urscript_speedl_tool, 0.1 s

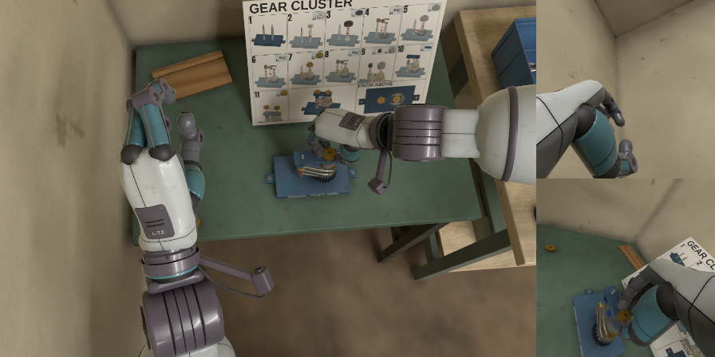R 121 853 351, -3 100 1, -78 -3 62, 17, tips 19 38 153, 34 75 154, 9 76 155. L -111 462 254, 2 15 99, 28 95 -15, 14, tips 24 -34 133, 26 -83 135, 9 -54 93. Camera 1849, -1 95 33, 100 1 0

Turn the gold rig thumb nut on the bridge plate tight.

speedl(in_tool([-0.001, -0.001, 0.000, 0.00, -0.07, 1.12]), a=5) # right
rq_move(250) # right
set_thumb([0.005, 0.016, -0.001]) # right
set_index([0.000, 0.000, 0.000]) # right
set_middle([-0.001, -0.013, -0.003]) # right
speedl(in_tool([-0.002, 0.000, -0.001, 0.00, 0.00, 0.00]), a=5) # left
rq_move(225) # left
set_thumb([0.000, 0.000, 0.000]) # left
set_index([0.000, 0.000, 0.000]) # left
set_middle([0.000, 0.000, 0.000]) # left
